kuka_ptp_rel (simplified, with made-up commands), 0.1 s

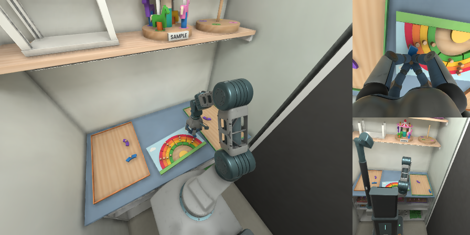R joints 81 -73 24 119 0 37 -69, 424 -213 84, 1 0 -100, 48 88 0, 7, tips 0 -13 156, 13 0 157, 0 13 157, -13 0 157. Torso joints 575. Base. Camera 12 128 788, 62 -30 -73, -44 -90 0

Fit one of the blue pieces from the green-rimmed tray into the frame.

PTP_REL {A1 -0.10, A2 -2.82, A3 -1.92, A4 3.33, A5 0.15, A6 -1.53, A7 -0.52}
GRIP(0.0)
